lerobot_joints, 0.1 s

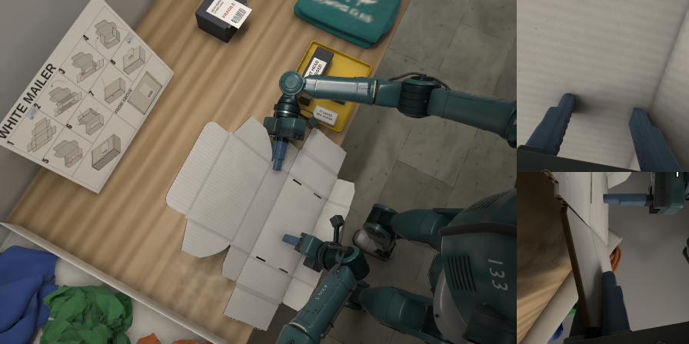R joints 44 17 -41 50 114 -85 126, 505 -40 910, -24 94 -25, -74 -1 67, 2. L joints 72 29 -124 121 16 -77 27, 370 105 816, 57 0 -82, -82 0 -57, 55. Torso joints 451. Base. Camera 424 206 1824, 12 -22 -97, -89 -45 -1
{"right_j1.pos": 44.2, "right_j2.pos": 17.3, "right_j3.pos": -41.0, "right_j4.pos": 49.9, "right_j5.pos": 114.4, "right_j6.pos": -85.3, "right_j7.pos": 126.5, "right_grip.pos": 2, "left_j1.pos": 71.6, "left_j2.pos": 29.3, "left_j3.pos": -124.2, "left_j4.pos": 120.8, "left_j5.pos": 16.4, "left_j6.pos": -77.5, "left_j7.pos": 27.3, "left_grip.pos": 50, "t1.pos": 450.6, "forward.pos": 0.0, "left.pos": 0.0, "turn_left.pos": 0.0}

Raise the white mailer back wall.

{"right_j1.pos": 42.6, "right_j2.pos": 18.9, "right_j3.pos": -41.9, "right_j4.pos": 53.6, "right_j5.pos": 113.4, "right_j6.pos": -81.0, "right_j7.pos": 118.4, "right_grip.pos": 0, "left_j1.pos": 74.5, "left_j2.pos": 30.3, "left_j3.pos": -122.0, "left_j4.pos": 118.0, "left_j5.pos": 29.4, "left_j6.pos": -70.1, "left_j7.pos": 20.5, "left_grip.pos": 49, "t1.pos": 450.4, "forward.pos": 0.1, "left.pos": 0.0, "turn_left.pos": 0.0}
